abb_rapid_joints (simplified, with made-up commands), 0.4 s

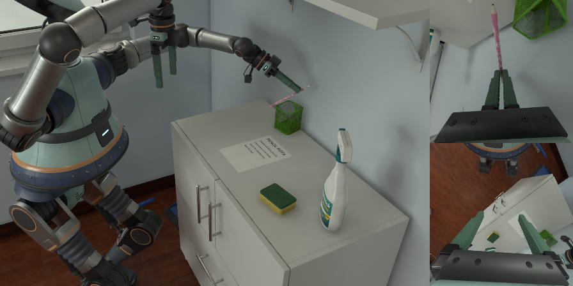R joints 145 -2 -106 69 -33 97 -114, 344 50 342, 0 0 -100, 0 100 0, 80. L joints 98 62 -93 86 66 -41 46, 666 377 199, 85 -5 -52, -7 98 -20, 6. Torso joints 251. Camera 834 -921 846, -28 78 -56, 94 33 -1
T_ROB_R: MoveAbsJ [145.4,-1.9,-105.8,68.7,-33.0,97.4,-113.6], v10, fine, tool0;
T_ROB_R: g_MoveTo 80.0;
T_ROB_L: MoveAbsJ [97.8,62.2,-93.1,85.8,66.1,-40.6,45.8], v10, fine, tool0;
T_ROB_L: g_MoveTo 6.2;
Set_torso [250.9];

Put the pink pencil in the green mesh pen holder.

T_ROB_L: MoveAbsJ [93.5,69.0,-94.2,86.6,65.7,-18.7,34.3], v80, fine, tool0;
T_ROB_L: g_MoveTo 0.0;
